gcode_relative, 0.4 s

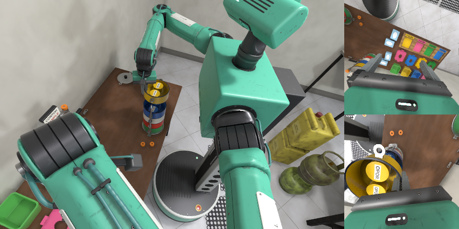R 402 -155 1086, 0 0 -100, 97 25 0, 3. L 427 403 1314, 1 1 -100, 0 100 1, 110. Base. Camera 303 505 1747, -7 -62 -78, -99 -6 13

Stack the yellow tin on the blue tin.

T1 G91 G1 X1.6 Y-0.1 Z-28.5 A0.3 B0.1 C0.0 S2.3
